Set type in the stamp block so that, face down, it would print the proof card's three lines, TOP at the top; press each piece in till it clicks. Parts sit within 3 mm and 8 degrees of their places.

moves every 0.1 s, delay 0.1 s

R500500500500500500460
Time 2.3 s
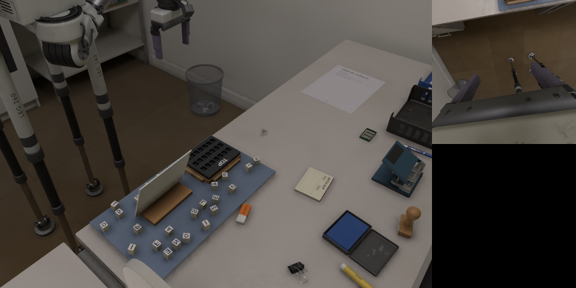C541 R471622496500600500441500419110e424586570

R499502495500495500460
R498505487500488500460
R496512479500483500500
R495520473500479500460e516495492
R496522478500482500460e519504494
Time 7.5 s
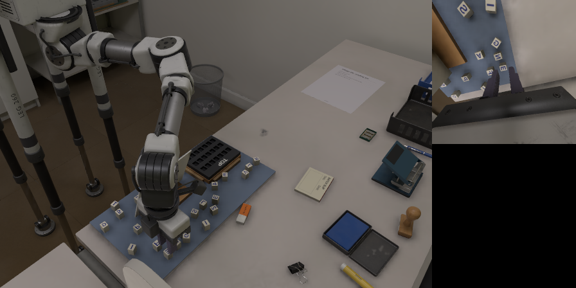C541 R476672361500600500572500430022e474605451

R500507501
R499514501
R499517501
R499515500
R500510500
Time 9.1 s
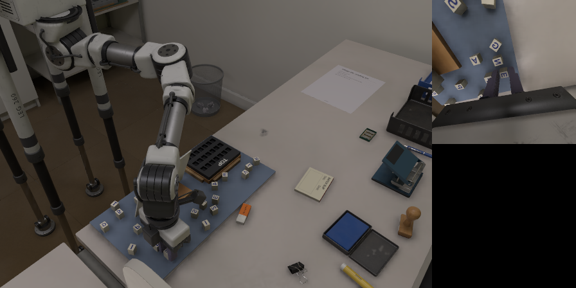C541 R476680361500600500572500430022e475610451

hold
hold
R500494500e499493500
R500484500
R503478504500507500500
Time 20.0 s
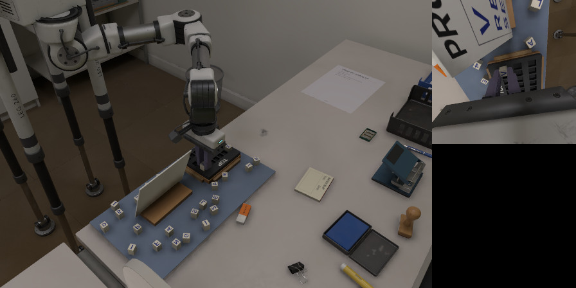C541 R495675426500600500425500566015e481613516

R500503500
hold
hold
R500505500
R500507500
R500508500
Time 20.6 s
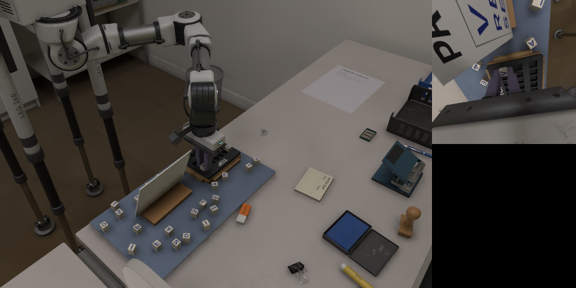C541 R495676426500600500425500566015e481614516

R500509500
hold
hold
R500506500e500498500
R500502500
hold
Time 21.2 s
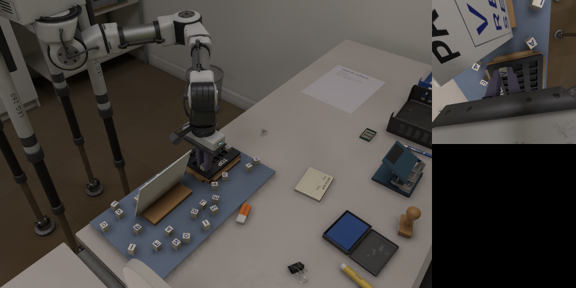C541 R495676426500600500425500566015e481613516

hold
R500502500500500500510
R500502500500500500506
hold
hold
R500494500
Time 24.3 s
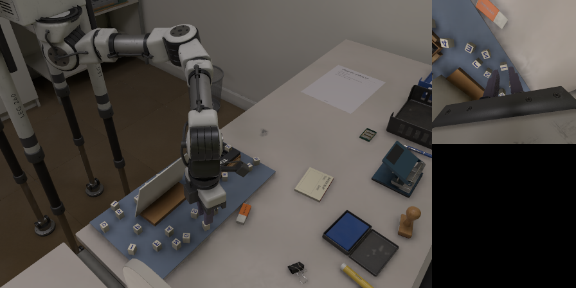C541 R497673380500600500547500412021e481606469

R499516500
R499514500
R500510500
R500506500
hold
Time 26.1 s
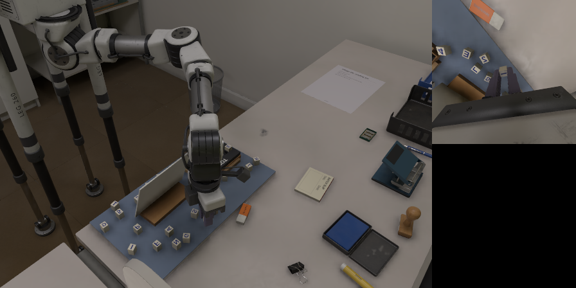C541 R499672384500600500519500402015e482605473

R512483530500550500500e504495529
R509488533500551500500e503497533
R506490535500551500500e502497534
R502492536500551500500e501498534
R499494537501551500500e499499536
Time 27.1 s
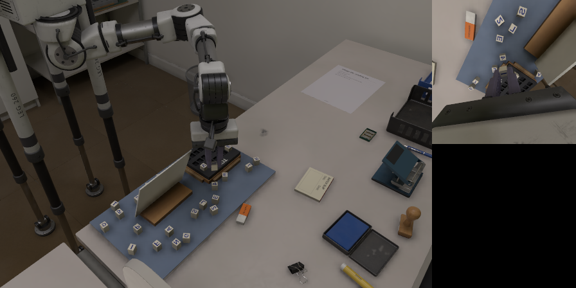C541 R501664420500600500400500506015e482605510

R493508525501543500500e494507525
R495510517501534500500e496506516
R497511509500522500500
R498508504500512500500
R499503501500505500500
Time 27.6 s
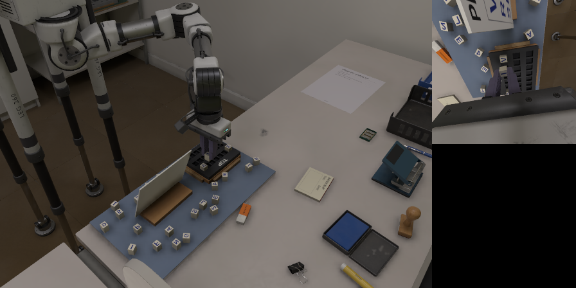C541 R498669430500600500423500564015e480609519

R500500500
hold
hold
R500506499
R500510499
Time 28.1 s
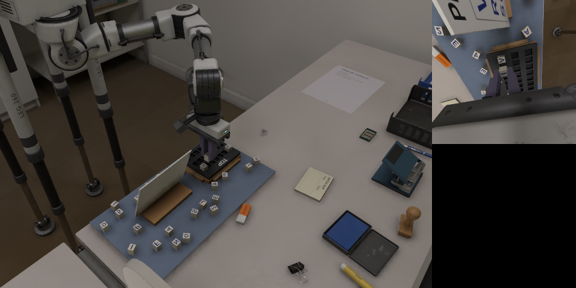C541 R498671430500600500424500566015e480609519

R500511499
R500509500
R500507500
R500506500
R500506500
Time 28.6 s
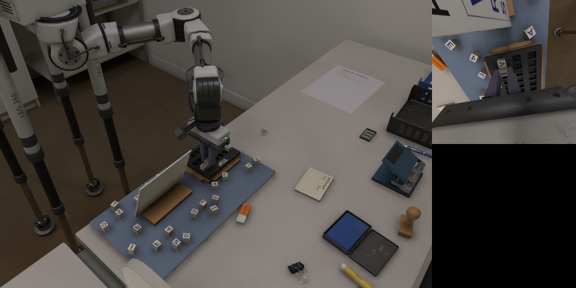C541 R498675430500600500424500566015e480612518

R500506500
hold
hold
R500505500
R500507500
R500508500
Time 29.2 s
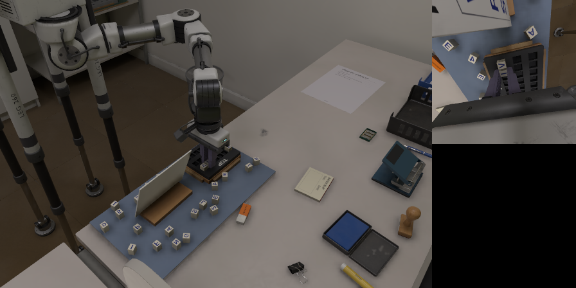C541 R498676430501600500424500565015e480613518

R500509500
hold
hold
R500506500
R500502500
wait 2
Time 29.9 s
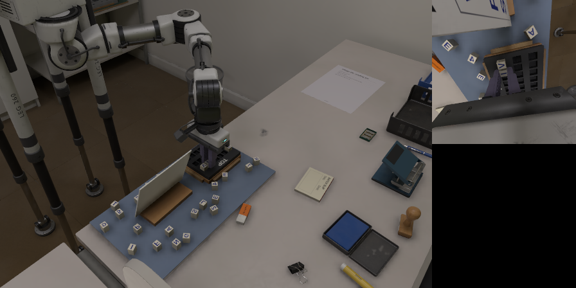C541 R498676430500600500424500565015e480613518

R500501499500500500510
R500501499500500500506
hold
hold
R500501500
Re500496499
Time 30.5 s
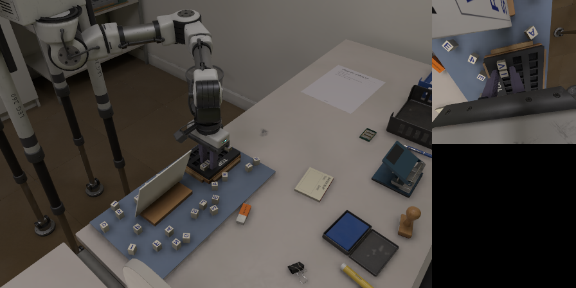C541 R498676430500600500424500566021e480613518

R500495500
R500487500
R495482503500502500500
R487483509500506500500
R473487511500511500500e494492514
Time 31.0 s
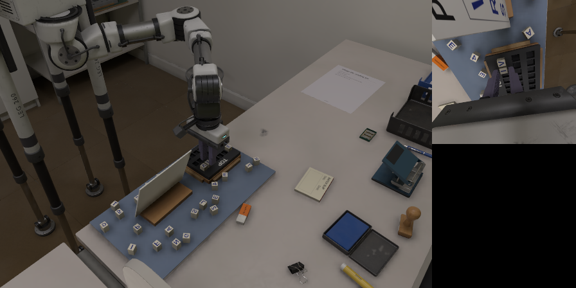C541 R495670431501600500427500569021e479610521

R456491509500515501500e494493514
R446495500500518501500e498496503
R446499486500519500500e505499486
R455504474500518500500e510500471
R469509469500515501500
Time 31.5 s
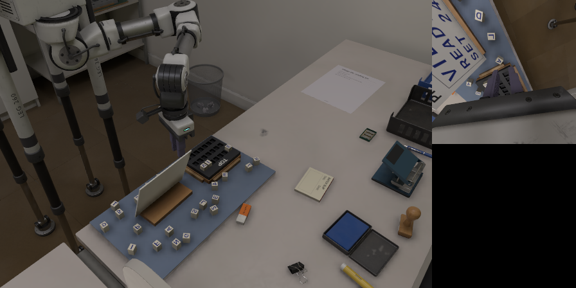C541 R470668428501600500453501588021e480607518

R482512474500510501500
R491511485500506500500
R497509494500503500500
R499504498
hold
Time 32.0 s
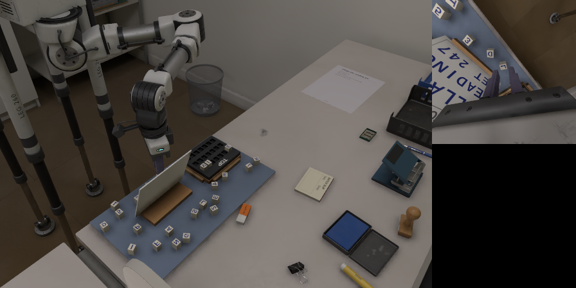C541 R464673420500600500463500593021e483610509

hold
hold
R501506500
R501513500
R501516500
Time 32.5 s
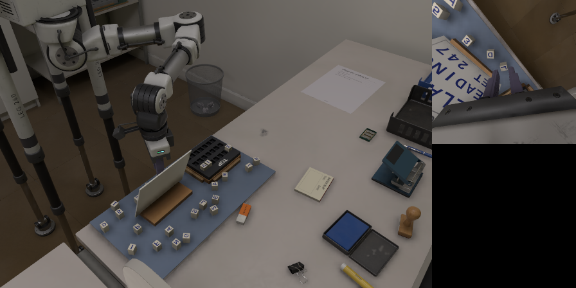C541 R465676420500600500463500593021e483612509

R500514500
R500510500
R500506500
hold
hold
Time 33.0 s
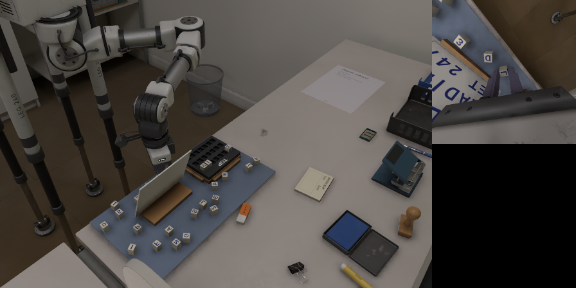C541 R465680420500600500463500593021e483615509

hold
R500500500500500500479
hold
hold
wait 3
R500493501e499493500
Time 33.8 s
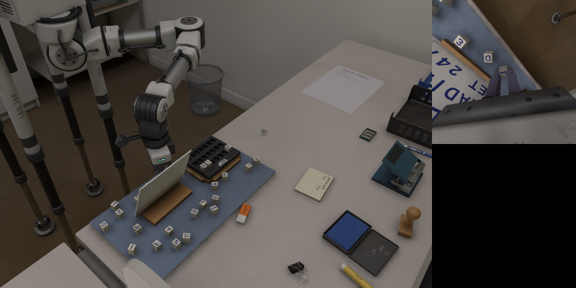C541 R465680420500600500463500593015e483615509

R501482502500499500500e499488504
R510473509500494500500e496484512
R525470522500488500500
R541475531500483501500
R553483532500481500500e488493534
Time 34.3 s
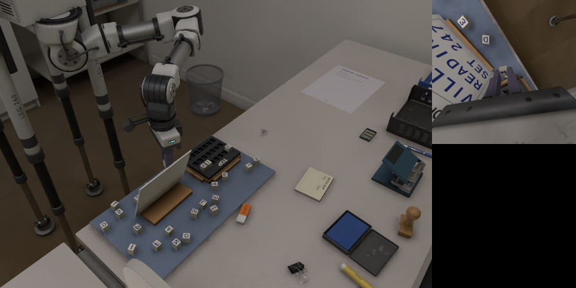C541 R475667428500600500448500586015e480608519

R557494524501481500500e493496519
R555503511501482500500e499500503
R544509501500485499500
R527510495500490499500
R513507495500495499500
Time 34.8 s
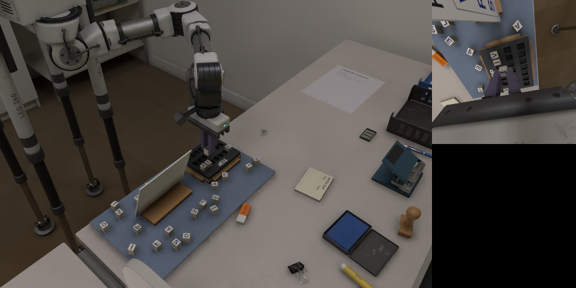C541 R500668434499600500425500566015e479609522

R504504497
hold
hold
hold
R500505499
R499510499
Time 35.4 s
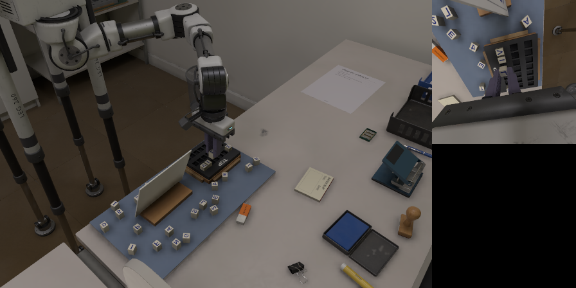C541 R501669433500600500425500566015e479610521

R499511500
R500509500
R500507500
R500506500
R500506500
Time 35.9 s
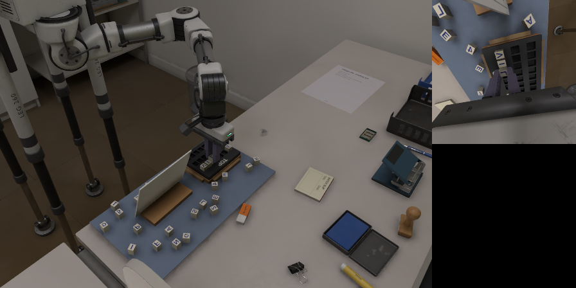C541 R501674433500600500425500566015e479612521

R500506500
R500503500
hold
R500502500
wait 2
R500505500e500499500
R500507500e500499500
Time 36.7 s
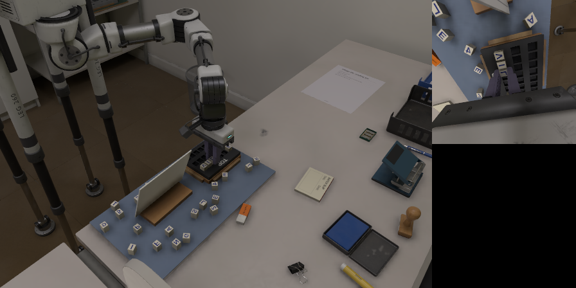C541 R501676433500600500425500566015e479613521

R500508499
R500509499
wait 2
R500506499
R500502499
hold
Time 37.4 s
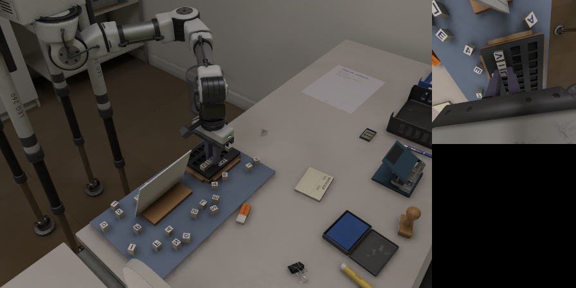C541 R501676433500600500425500566015e479612521

hold
R500502499500500500510
R500502499500500500506
hold
hold
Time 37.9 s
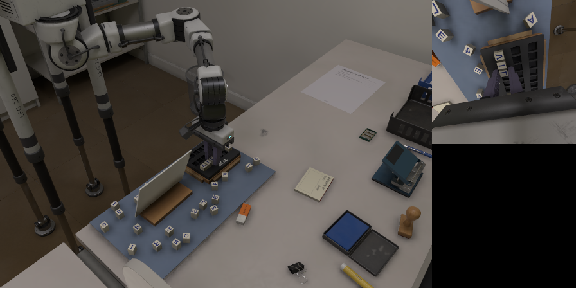C541 R501677433500600500425500566024e480613521

R500494500
R500485501
R503481498500504500500
R507481492500512500500
R512485480500524500500e506493480
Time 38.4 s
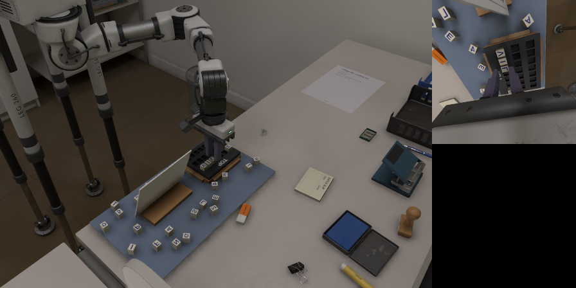C541 R503668431500600500434500575021e480610519

R516491466500536500500e510498465
R513497458500543500500e511503456
R505502455500545500500e508503457
R495504456500545499500e506504458
R486505457500545499500e504506461
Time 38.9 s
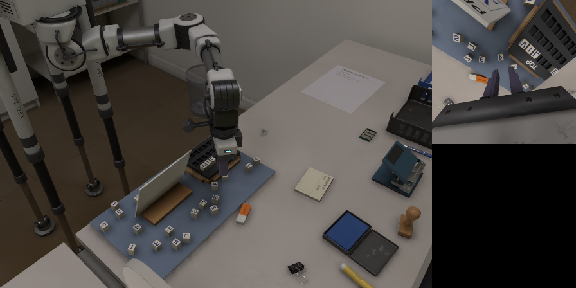C541 R505668408500600501509499600021e484610498

R479507463499541500500e502505468
R477510472499535500500e500505479
R480509481499527500500
R487507490500518500500
R494505496500509500500
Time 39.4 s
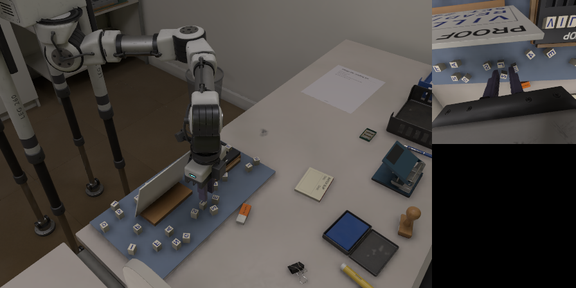C541 R496672396500600500557500582021e485613486

R498503499500503500500
hold
hold
R499507501
R499514501
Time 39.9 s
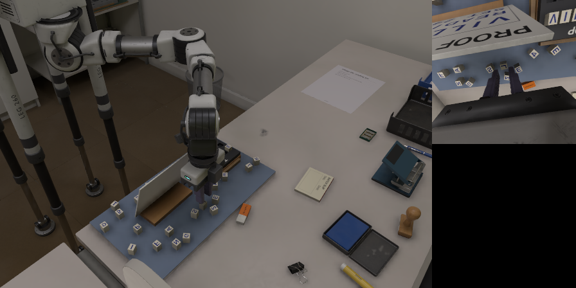C541 R495675396500600500558500581021e485614486

R500516501
R500514500
R500510500
R500506500
hold
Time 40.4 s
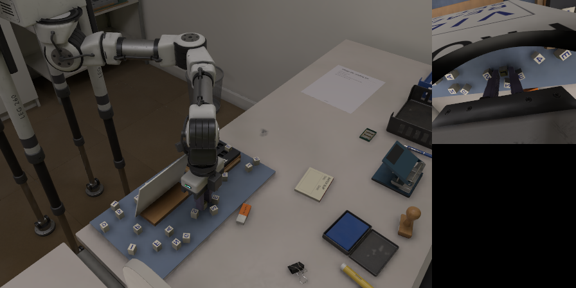C541 R495680396500600500558500581021e485618486

hold
hold
R500500500500501500479
hold
hold
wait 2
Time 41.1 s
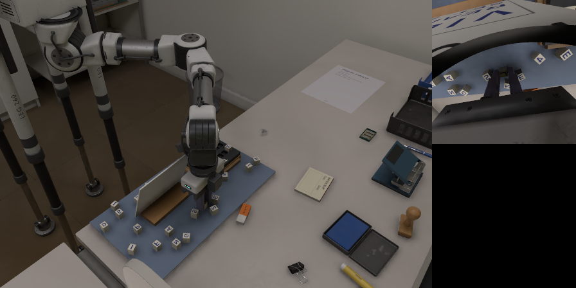C541 R495680396500600500559500581015e485618486

hold
R500494500
R500482500
R506474505500492500500e500485503
R518472513500477500500e499481512
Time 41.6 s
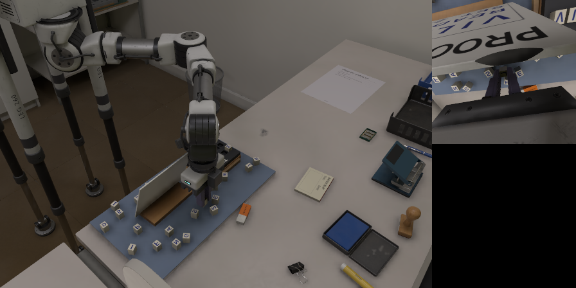C541 R497672398500600500551500586015e485615487

R527477527500464500500e499486523
R530486540500454500500e498491535
R524493550500449500500e496493544
R513500556500448501500e493497550
R501503554500450501500e490498550
